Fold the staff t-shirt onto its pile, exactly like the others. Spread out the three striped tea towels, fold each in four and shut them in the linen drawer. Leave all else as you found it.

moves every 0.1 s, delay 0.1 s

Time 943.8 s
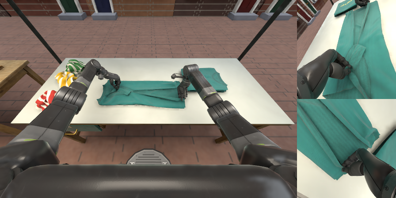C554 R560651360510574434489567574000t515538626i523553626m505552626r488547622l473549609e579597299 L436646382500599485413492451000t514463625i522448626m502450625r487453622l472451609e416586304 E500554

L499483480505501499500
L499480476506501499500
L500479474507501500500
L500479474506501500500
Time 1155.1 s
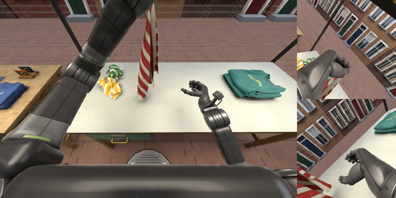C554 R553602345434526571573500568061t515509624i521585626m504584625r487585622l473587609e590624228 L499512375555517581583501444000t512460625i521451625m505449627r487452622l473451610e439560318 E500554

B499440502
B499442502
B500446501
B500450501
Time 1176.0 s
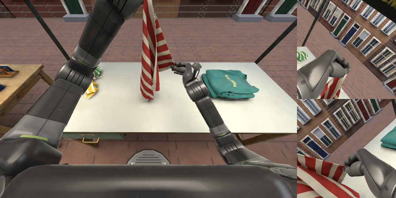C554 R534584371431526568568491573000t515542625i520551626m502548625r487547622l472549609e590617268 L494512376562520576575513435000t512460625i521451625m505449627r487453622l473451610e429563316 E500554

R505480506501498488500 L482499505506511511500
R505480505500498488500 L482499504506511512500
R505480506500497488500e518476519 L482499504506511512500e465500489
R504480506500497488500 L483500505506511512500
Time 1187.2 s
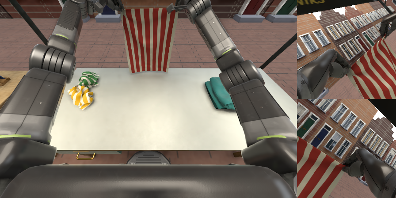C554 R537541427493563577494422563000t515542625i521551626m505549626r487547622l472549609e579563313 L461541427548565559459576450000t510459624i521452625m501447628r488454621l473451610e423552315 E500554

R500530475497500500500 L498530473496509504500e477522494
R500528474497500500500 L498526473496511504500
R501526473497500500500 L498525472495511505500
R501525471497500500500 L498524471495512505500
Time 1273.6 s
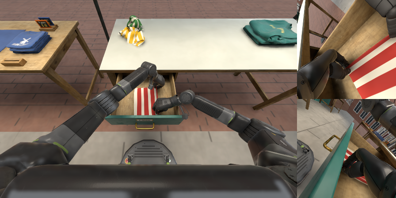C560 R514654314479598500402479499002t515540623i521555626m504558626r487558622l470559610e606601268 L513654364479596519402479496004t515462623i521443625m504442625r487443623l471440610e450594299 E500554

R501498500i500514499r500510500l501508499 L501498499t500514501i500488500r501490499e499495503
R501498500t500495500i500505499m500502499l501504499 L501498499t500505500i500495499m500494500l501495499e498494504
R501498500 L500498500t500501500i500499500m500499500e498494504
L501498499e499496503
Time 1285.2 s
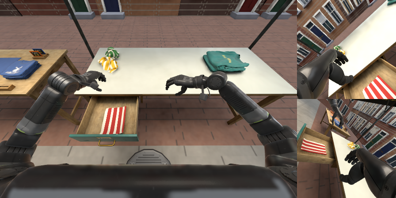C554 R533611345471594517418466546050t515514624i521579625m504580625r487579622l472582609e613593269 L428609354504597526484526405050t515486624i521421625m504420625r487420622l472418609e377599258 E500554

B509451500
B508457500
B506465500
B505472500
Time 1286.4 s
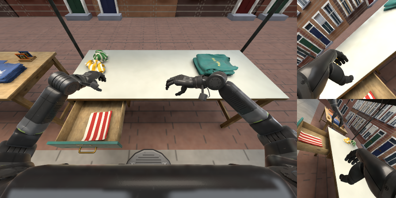C554 R533611346471594517418466547050t515514624i521579625m504580625r487579622l472582609e617593272 L428609355505596526484527405050t515486624i521421625m504420625r487420622l472418609e381599261 E500554

R501500502 B549497500
B553497499
B557497499
B561497500
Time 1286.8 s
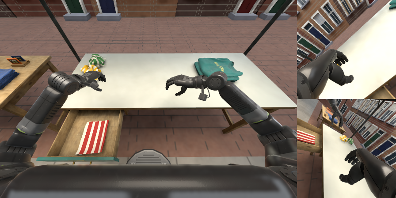C554 R533611345471594517418466547050t515514624i521579625m504580625r487579622l472582609e617593271 L428609354504596526484526405050t515486624i521421625m504420625r487420622l472418609e380599259 E500554

L500500501 B562497500
B563497499
B560497499
B558497499
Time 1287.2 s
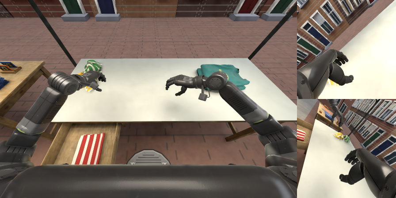C554 R533611345471594517418466547050t515514624i521579625m504580625r487579622l472582609e616593266 L428609354504597526484526405050t515486624i521421625m504420625r487420622l472418609e380599255 E500554

B554497500
B549497500
B543497499
B535498499
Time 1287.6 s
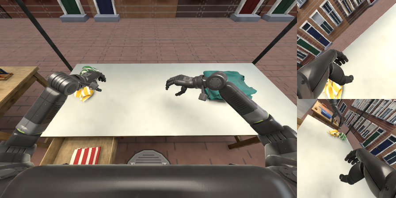C554 R533611345471594517418466547050t515514624i521579625m504580625r487579622l472582609e616593267 L428609354504597526484526405050t515486624i521421625m504420625r487420622l472418609e380599256 E500554

B526499500
B518499500
B509500500
hold
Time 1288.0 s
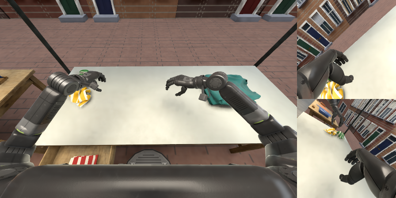C554 R533611344471594517418466547050t515514624i521579625m504580625r487579622l472582609e617593269 L428609353504597526484526405050t515486624i521421625m504420625r487420622l472418609e380599257 E500554

hold
hold
hold
hold
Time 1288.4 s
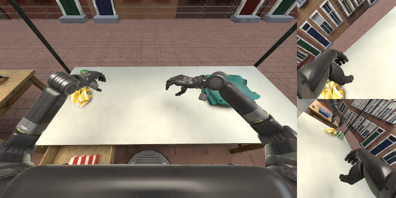C554 R533611345471594517418466547050t515514624i521579625m504580625r487579622l472582609e616593271 L428609354504596526484526405050t515486624i521421625m504420625r487420622l472418609e380599259 E500554

hold
hold
hold
L489503496499504500500t500498500i500502500m500502500r500502500l500502500
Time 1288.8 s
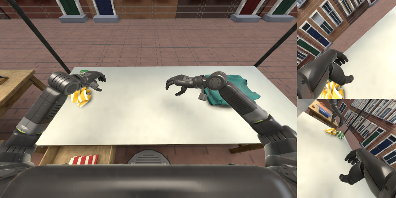C554 R533611345471594517418466547050t515514624i521579625m504580625r487579622l472582609e616593270 L428609354504597526484526405050t515486624i521421625m504420625r487420622l472418609e380599259 E500554

L477507493498508501500t500494500m500501500
L465510490497511502500t500498500m500502500
L459512489496514502500
L457513489496515501500t500502500
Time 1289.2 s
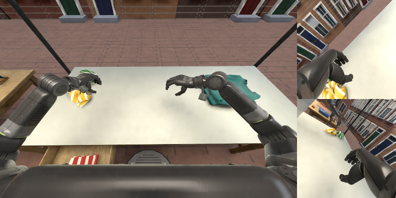C554 R533611345471594517418466547050t515514624i521579625m504580625r487579622l472582609e617593270 L416613351506598521469521407045t515482624i521423625m504422625r487422622l472420609e372589250 E500554

L459514490496515501500
L463515492496515502500
L465515493496516502500
L468515494496516502500
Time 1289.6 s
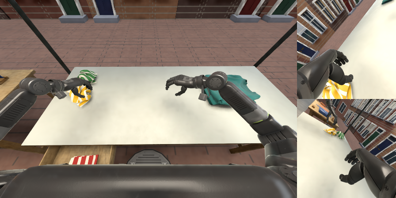C554 R533611345471594517418466547050t515514624i521579625m504580625r487579622l472582609e617593270 L401619347507599515452516414046t515484624i521423625m504423625r487422622l472420609e368582246 E500554

L469516495496515503500
L472517496497515503500
L473518496497516504500
L475518496497516504500
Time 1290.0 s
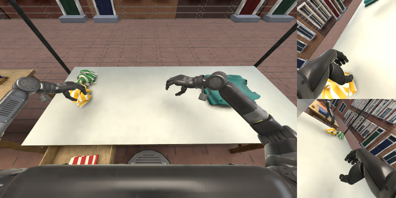C554 R533611345471594517418466547050t515514624i521579625m504580625r487579622l472582609e617593270 L388626345507599508433511426046t515484624i521423625m504423625r487422622l472420609e369583248 E500554

L476518497497515504500
L477519498497515504500
L479519499497515504500
L484516499497512503500
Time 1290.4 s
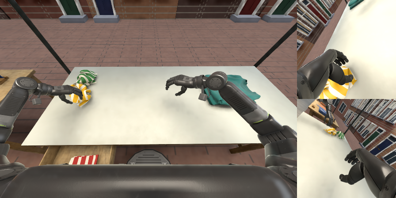C554 R533611345471594517418466547050t515514624i521579625m504580625r487579622l472582609e617593270 L377636344502600502417503445046t515484624i521423625m504423625r487422622l472420609e373586258 E500554

L490511499498509503500
L496505499
hold
hold
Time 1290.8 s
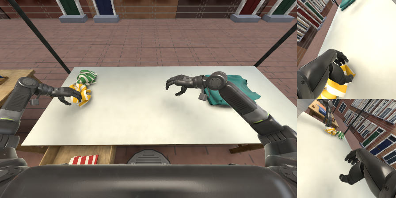C554 R533611345471594517418466547050t515514624i521579625m504580625r487579622l472582609e617593270 L374639343500600500412500452046t515484624i521423625m504423625r487422622l472420609e374587262 E500554

L500499499500500500500
L500499500
hold
hold
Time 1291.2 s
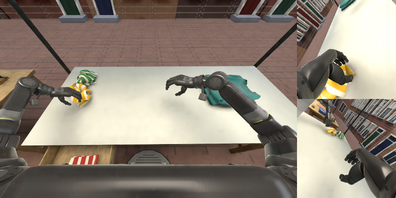C554 R533611345471594517418466547050t515514624i521579625m504580625r487579622l472582609e617593270 L374639343500600500412500452046t515484624i521423625m504423625r487422622l472420609e374587263 E500554

hold
hold
L502498499
hold
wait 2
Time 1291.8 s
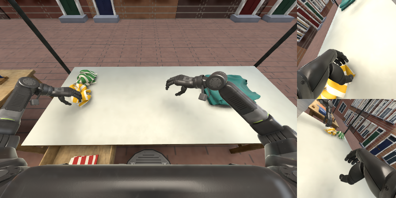C554 R533611345471594517418466547050t515514624i521579625m504580625r487579622l472582609e617593270 L374639343500600500412500452046t515484624i521423625m504423625r487422622l472420609e374587262 E500554

R500500500501502501500 L507487499501499499500
R500501501501503502500 L514474499501498498500
R499502502501505502500 L521464499502496497500
R499503503502506503500 L526460499503495496500
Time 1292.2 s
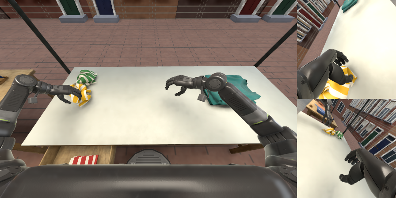C554 R533612346470594519420465549050t515514624i521579625m504580625r487579622l472582609e617593269 L378632343502600501413502450046t515484624i521423625m504423625r487422622l472420609e373586260 E500554

R498503502502506503500 L530460499503495495500
R498503502502507503500 L532465499503496495500
R498503502502507503500 L534473500503495495500
R498504502503507504500 L536479500503495495500
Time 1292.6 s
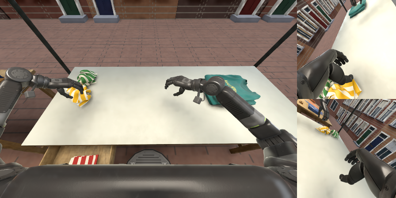C554 R532614347468591525428460556050t515514624i521579625m504580625r487579622l472582609e616596267 L392616344509599507418511444046t515484624i521423625m504423625r487422622l472420609e370582254 E500554

R498503502504507504500 L538485500503495495500
R498503502504507504500 L540488501503494495500
R498503502505508505500 L543490502503493496500
R497503502505508505500 L545491502503493496500
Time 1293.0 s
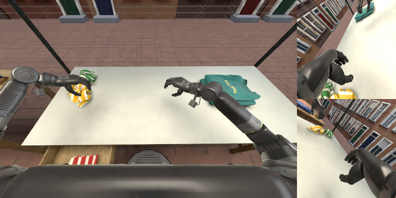C554 R530615349465588534437452561050t515514624i521579625m504580625r487579622l472582609e614601262 L409611344514598512424518437046t515484624i521423625m504423625r487422622l472420609e370584252 E500554

R497503502505508505500 L547493503503494496500
R498503502505508504500 L548495504503494496500
R498503501504506503500 L541496504503495497500
R499502501503504503500 L531497502502496498500
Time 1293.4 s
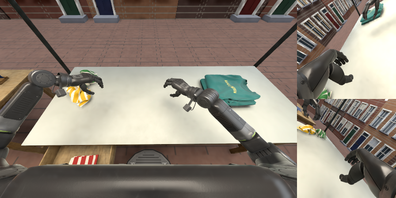C554 R529616350464583543446444563050t515514624i521579625m504580625r487579622l472582609e610608257 L427609346517597517431524432046t515484624i521423625m504423625r487422622l472420609e372588254 E500554

R500501501501503502500 L516498501
L506499500501499499500
hold
L500500500
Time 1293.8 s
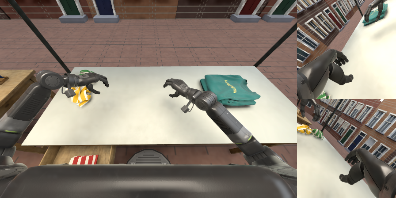C554 R529616350464582545449443564050t515514624i521579625m504580625r487579622l472582609e608610256 L431609346518596519433526431046t515484624i521423625m504423625r487422622l472420609e373589255 E500554

hold
B500500503
B500500511
B501500523
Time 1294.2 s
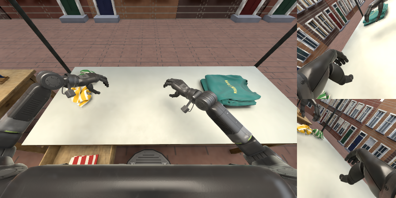C554 R529616350464582545449443564050t515514624i521579625m504580625r487579622l472582609e608610256 L431609347518596519433526431046t515484624i521423625m504423625r487422622l472420609e373590255 E500554

B501501535
B501501546
B501501555
B502501563
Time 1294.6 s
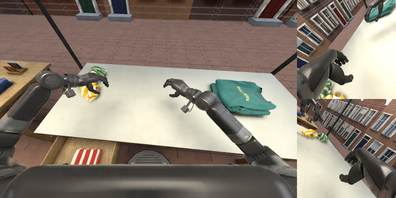C554 R529616350464582545449443564050t515514624i521579625m504580625r487579622l472582609e609610254 L431609347518596519433526431046t515484624i521423625m504423625r487422622l472420609e374590258 E500554

B502502569
B502502573
B501502577
B501501576
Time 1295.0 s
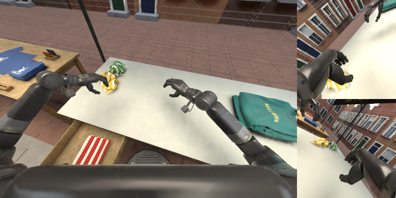C554 R529617350464582545449443564050t515514624i521579625m504580625r487579622l472582609e608610256 L431609347518596519433526431046t515484624i521423625m504423625r487422622l472420609e373590255 E500554

B502501574
B502502571
B502502565
B501501556
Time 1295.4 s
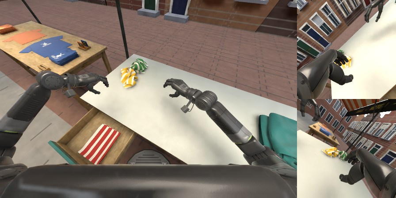C554 R529616350464582545449443564050t515514624i521579625m504580625r487579622l472582609e608610256 L431609347519596519433527431046t515484624i521423625m504423625r487422622l472420609e373590255 E500554

B501501548
B501501538
B501500526
B500500513
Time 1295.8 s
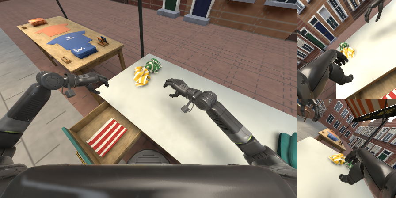C554 R529616350464582545449443564050t515514624i521579625m504580625r487579622l472582609e608610255 L431609347519596519433527431046t515484624i521423625m504423625r487422622l472420609e374590256 E500554

hold
hold
hold
hold
R497503506501500500500t500505500i500495500m500495500r500495500l500495500
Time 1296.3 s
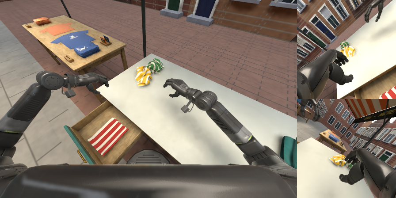C554 R529616350464582545449443564050t515514624i521579625m504580625r487579622l472582609e608610256 L431609347518596519433526431046t515484624i521423625m504423625r487422622l472420609e373590255 E500554

R493507514503500499500t500509499i500496499m500498499
R489512521505499498500t500503500i500498500m500498500r500498500l500497500
R488514524506499498500t500504500i500498500m500498500r500499499l500499500
R487515525506499499500t501512498i500493499m500495499
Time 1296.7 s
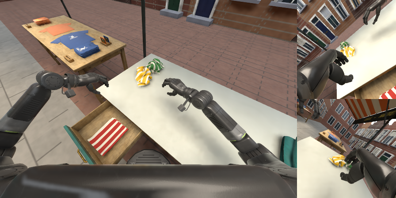C554 R526619355465581547448441562041t515521624i521575625m504577625r487575622l472577609e605612260 L431609347518596519433526431046t515484624i521423625m504423625r487422622l472420609e373590255 E500554

R487515525506499499500t500500501i500499500m500499500
R486515526507499498500t500496500m500500501
R486515525507499498500m500501501
R486515525506499498500
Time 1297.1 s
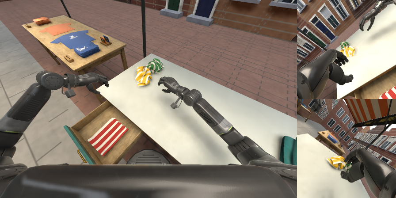C554 R520626366466577554445437555036t515523624i521573625m504575625r487575621l472577609e598614267 L431609347518596519433526431046t515484624i521423625m504423625r487422622l472420609e373590255 E500554

R486516525506500498500t500499500
R486515525507499499500
R486516524507499499500
R486515524506499498500
